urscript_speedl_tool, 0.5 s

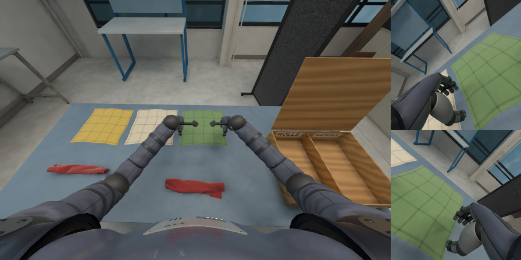R 166 634 454, 0 100 0, 1 0 100, 51, tips 15 14 124, 21 80 126, 4 79 125, -12 80 121, -28 82 110. L -86 633 456, 0 100 0, -1 0 -100, 51, tips 15 -14 124, 21 -80 125, 4 -80 125, -13 -80 122, -28 -82 110. Base. Head 0 54. Camera 715, 0 81 58, 100 0 0

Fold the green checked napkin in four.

speedl(in_tool([-0.008, 0.133, 0.042, -0.02, 0.00, 0.00]), a=5) # right
rq_move(124) # right
set_thumb([0.000, 0.002, 0.000]) # right
set_index([0.000, -0.002, 0.000]) # right
set_middle([0.000, 0.000, 0.000]) # right
set_ring([0.000, -0.002, 0.000]) # right
set_little([0.000, 0.000, 0.000]) # right
speedl(in_tool([0.037, -0.131, 0.044, 0.01, 0.00, 0.00]), a=5) # left
rq_move(124) # left
set_thumb([0.000, -0.002, 0.000]) # left
set_index([0.000, 0.002, 0.000]) # left
set_middle([0.000, 0.000, 0.000]) # left
set_ring([0.000, 0.003, 0.000]) # left
set_little([0.000, 0.000, 0.000]) # left
set_base([0.000, 0.000, 0.000])
set_head([0.00, 0.00])
